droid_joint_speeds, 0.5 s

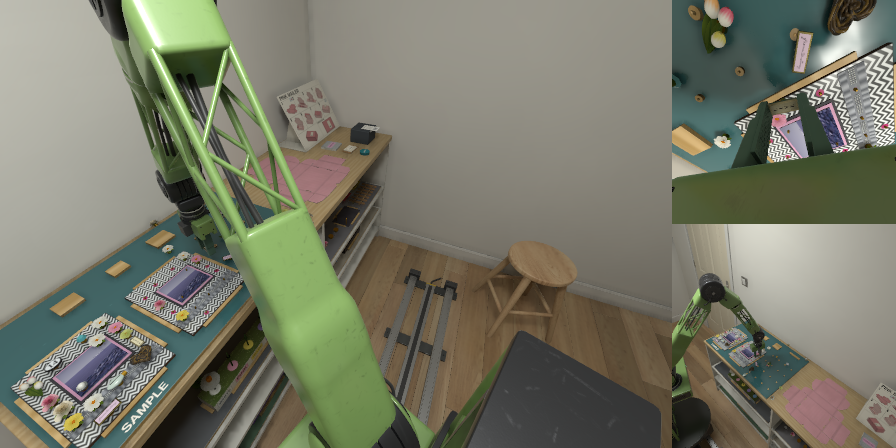R joints 6 31 121 0 27 -98, 706 -75 59, 0 0 -100, -100 -3 0, 33. Torso joints 538. Base. Camera -2 131 671, 52 -58 -63, -74 -67 0

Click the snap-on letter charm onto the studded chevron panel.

[-0.02, -0.03, 0.21, 0.02, -0.17, -0.43, 0.75, 0.000, 0.000, 0.000, 0.000]
